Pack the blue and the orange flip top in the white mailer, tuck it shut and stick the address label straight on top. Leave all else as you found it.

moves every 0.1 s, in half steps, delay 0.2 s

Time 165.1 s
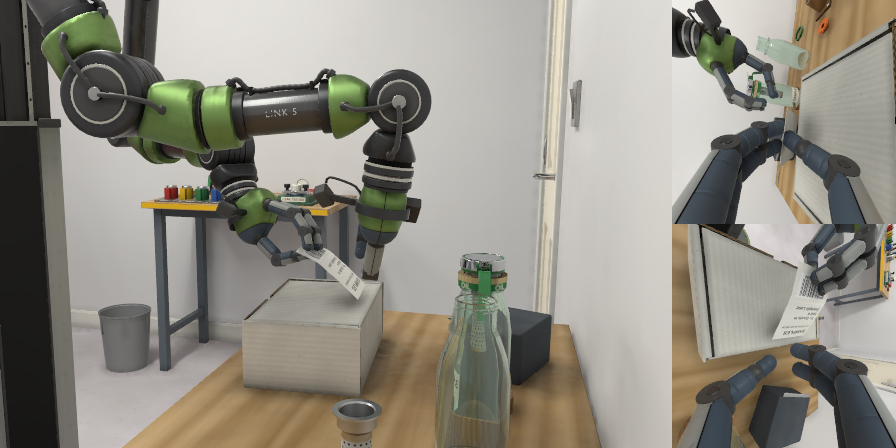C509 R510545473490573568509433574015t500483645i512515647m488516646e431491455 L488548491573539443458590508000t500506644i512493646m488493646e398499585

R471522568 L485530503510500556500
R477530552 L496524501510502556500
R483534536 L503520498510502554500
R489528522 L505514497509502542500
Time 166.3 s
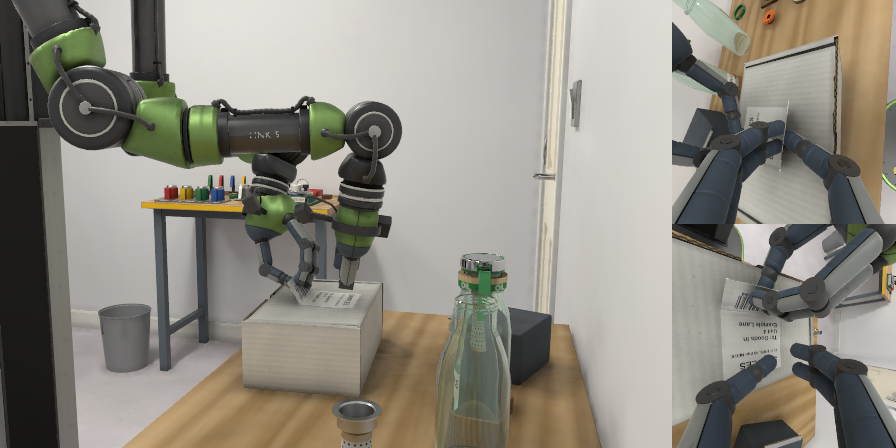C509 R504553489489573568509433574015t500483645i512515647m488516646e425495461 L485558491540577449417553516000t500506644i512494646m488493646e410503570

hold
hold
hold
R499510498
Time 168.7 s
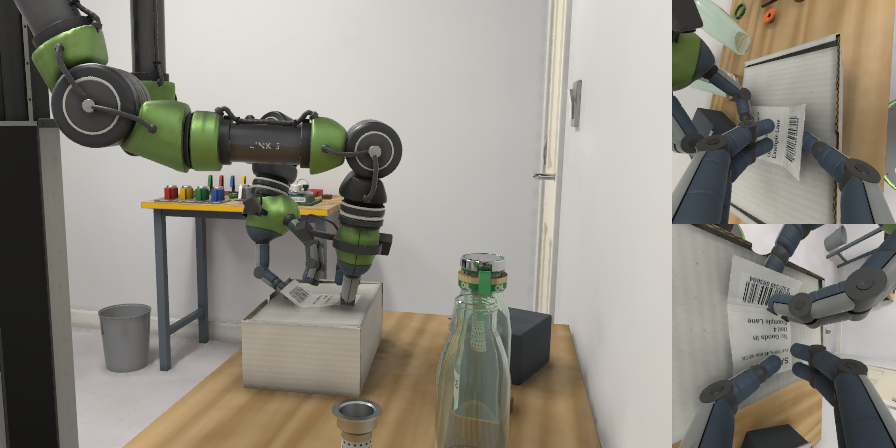C509 R504560489490573567509433574010t500488644i512515647m488516646e426494461 L486558491540577450417554516026t500524645i512481647m488481647e410503569

Rt500471506 L491496501t500499500
Rt500470506 L491496501t500499500
Rt500469505 L489496502t500498500
Rt500468505 L487496502
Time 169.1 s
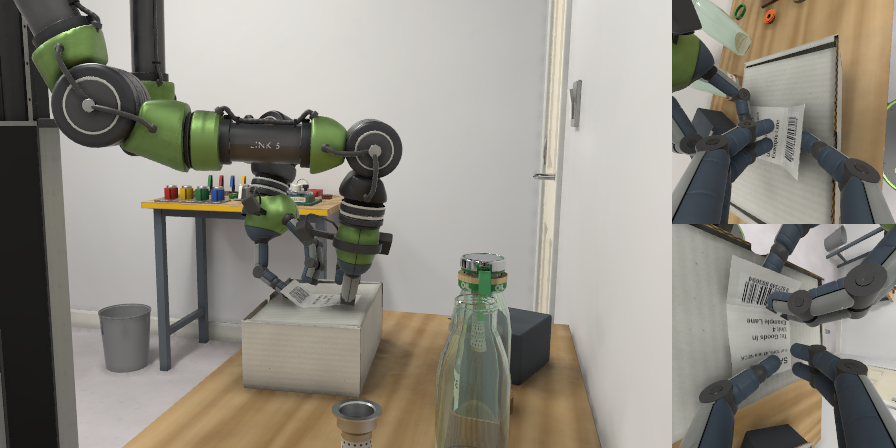C509 R504559489490573567509433574011t500487644i512515647m488516646e426494461 L485558492540576450417554516024t500523646i512481647m488481647e410503570

R496516501t500467505 L482494502t500499499
R496514501t500467505 L476492504t500499499
R496510501t500466505 L470490506
R496508501t500466505 L468488507
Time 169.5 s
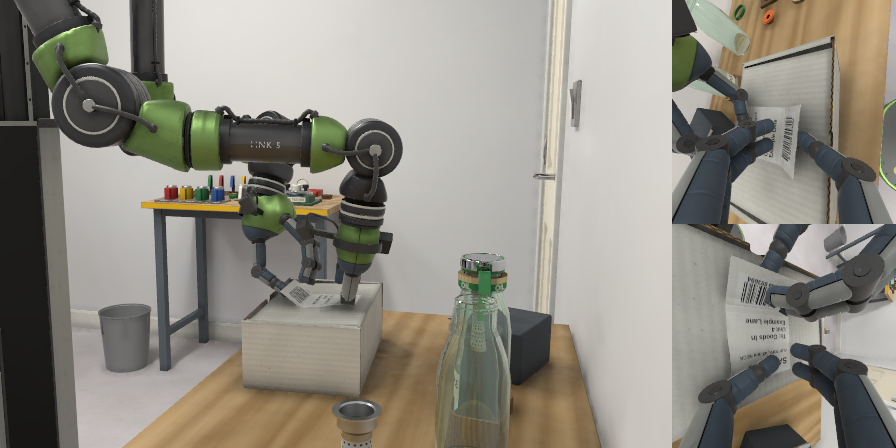C509 R504559489489573568509433574012t500486644i512515647m488516646e426494461 L484558492540576450417554515022t500520646i512481647m488481647e409503571

R497506499500500500500t500466505 L470488506
R497508499t500467504
hold
hold
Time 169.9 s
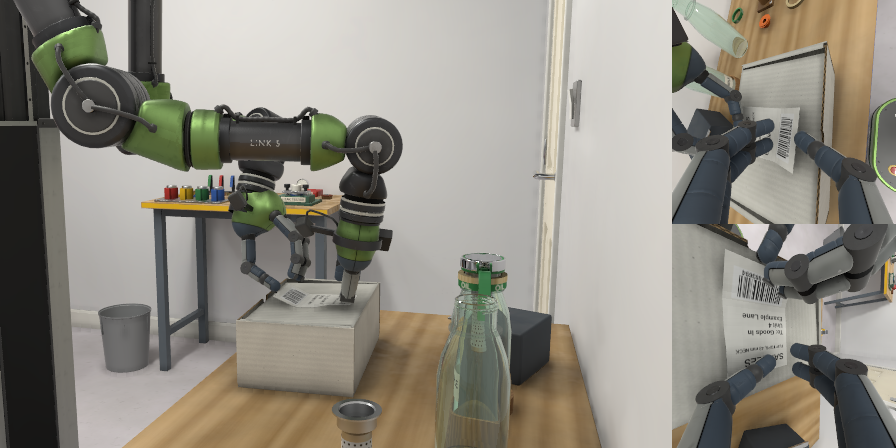C509 R504558490489573568508433574017t500481646i512515647m488516646e426494461 L479556493540576449417554516022t500520645i512481647m488481647e406502573

Rt500472503 Lt500500501
hold
Rt500473503 L499500498
hold
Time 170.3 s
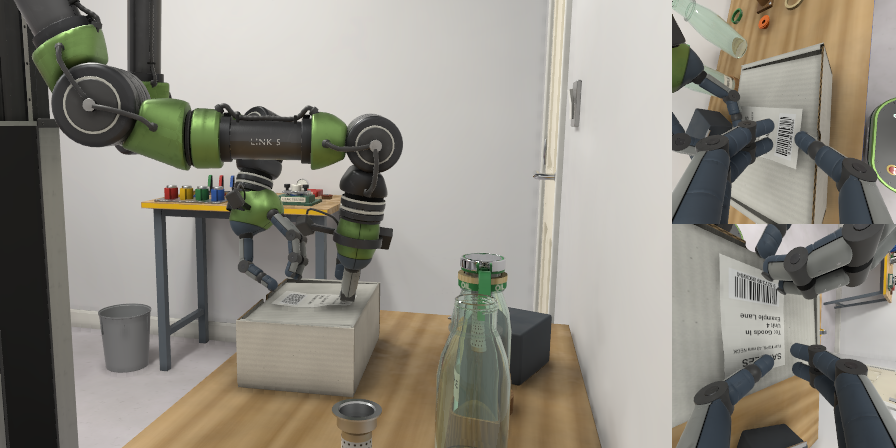C509 R504558490489573568508433573018t500480646i512515647m488516646e426494461 L479556493540577449417553516022t500520646i512481647m488481647e406502573

Rt500474503
L502500496
Rt500475503
Rt500476503
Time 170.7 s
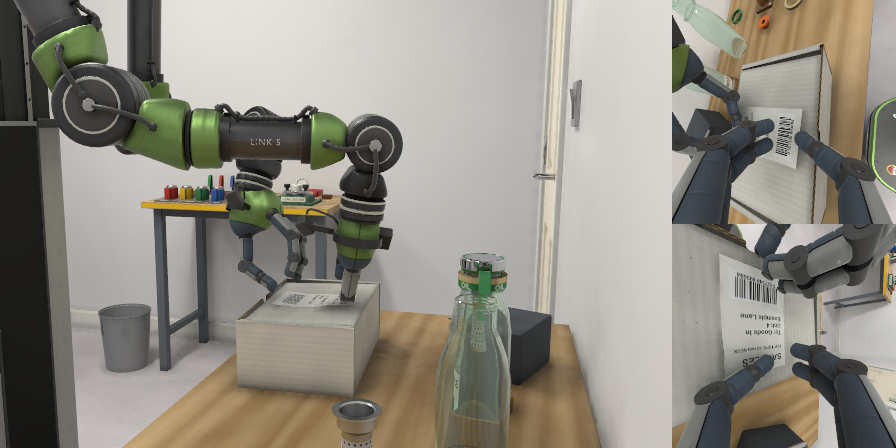C509 R504558490489573568508433573018t500480646i512515647m488516646e426494461 L479556493540577449417553516022t500520646i512481647m488481647e406502573

hold
Rt500476503 L500502500
Rt500477503
hold
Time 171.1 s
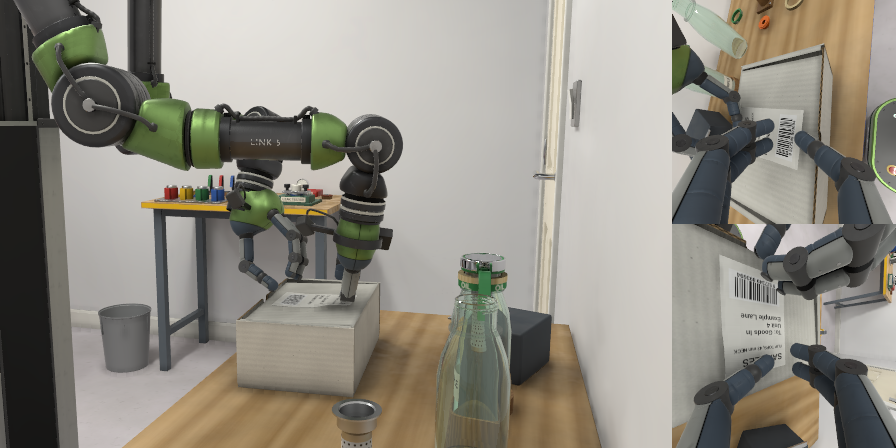C509 R504558490489573568508433573018t500481646i512515647m488516646e426494461 L479556492540577449417553516022t500520646i512481647m488481647e406502573

Rt500477503
Rt500478503
R498510497t500476503i500502500m500502500 L498496501t500506500i500494500m500494500
R498502497497498499500 L491488508t500514500i500485500m500485500
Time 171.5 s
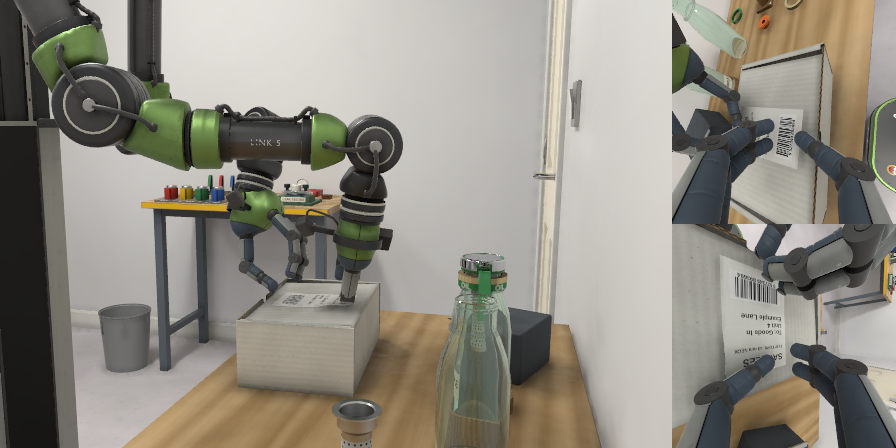C509 R504558490489573568509433573017t500481646i512515647m488516646e426494461 L479556493540577449417553516022t500520646i512481647m488481647e406502573

R496492498489496495500i500502500 L479476522t500522500i500478500m500478500
R495482496475492488500t500477503 L465458541t500518500i500481500m500481500
R492482496462486483500 L459446560
R491492497451480478500t500486501 L467440579499500496500
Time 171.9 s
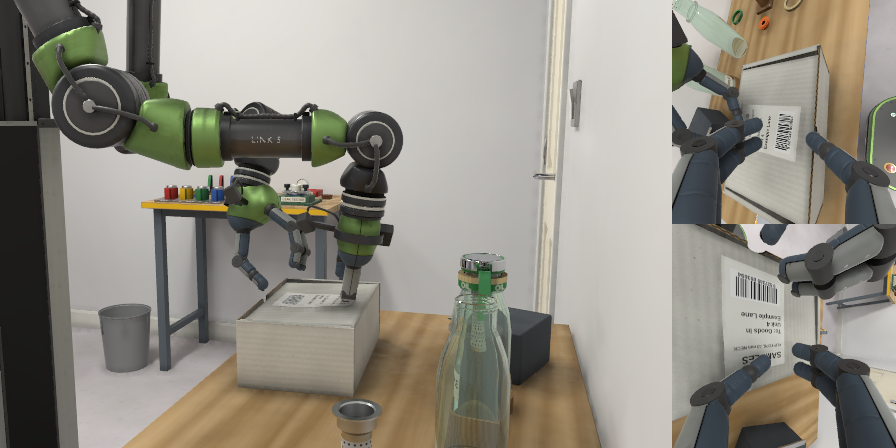C509 R504556489490577563505437578028t500473647i512517647m488518646e425495462 L476553496539577450417553516060t500539646i512462647m488462647e402501576

R491504497443476476500t500494500 L489444590498500494500
R493510497440474476500t500501500 L518456597498500489500
R493512497439472479500t500507500 L542468597498500487500
R495514496440470483500t500516498 L554474596497500485500
